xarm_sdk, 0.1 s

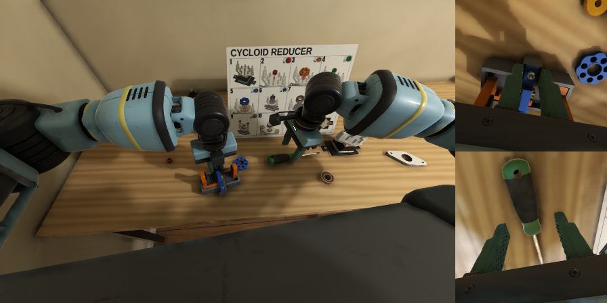R 450 -261 58, 0 0 -100, 100 4 0, 56. L 432 -13 49, -1 1 -100, 13 -99 -1, 21. Base. Camera 196 -12 467, 56 -9 -82, -16 -99 0
right.set_servo_cartesian([449.8, -261.4, 57.7, -179.9, 0.0, 92.4])
right.set_gripper_position(434)
left.set_servo_cartesian([432.0, -13.5, 48.9, -179.6, 0.4, 7.4])
left.set_gripper_position(161)
base.move(0.0, 0.0, 0.0)

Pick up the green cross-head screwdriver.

right.set_servo_cartesian([449.9, -261.5, 57.7, -179.9, 0.0, 92.5])
left.set_servo_cartesian([432.0, -13.6, 49.0, -179.7, 0.3, 7.4])
left.set_gripper_position(154)
base.move(0.1, -0.1, 0.0)
